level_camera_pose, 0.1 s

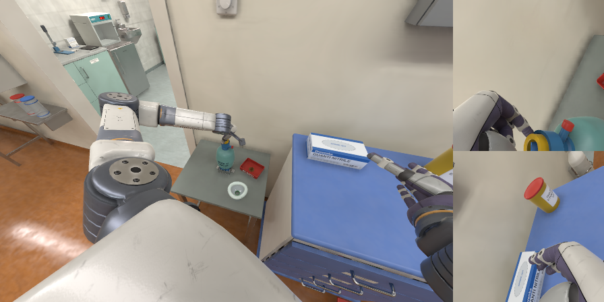R 357 256 196, -5 19 98, 94 33 -1, 96, tips 15 -12 123, 21 106 124, 4 106 125, -13 107 122, -28 104 102. L -2 543 578, -29 94 20, -58 0 -81, 21, tips 15 -20 124, 15 -68 126, 7 -45 64, -10 -43 57, -22 -41 52. Base. Head 46 48. Camera 1530, 0 74 67, 100 0 0
R589564299495519598594533499096t500500500i500500500m500500500r500500500l500500500 L499636395471594520442500419021t500500500i500500500m500500500r500500500l500500500 B500500500 E500500

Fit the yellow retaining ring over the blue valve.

L499634395471594520442500419032t500510500i500486500m500501502r500501502l500500502 E499499
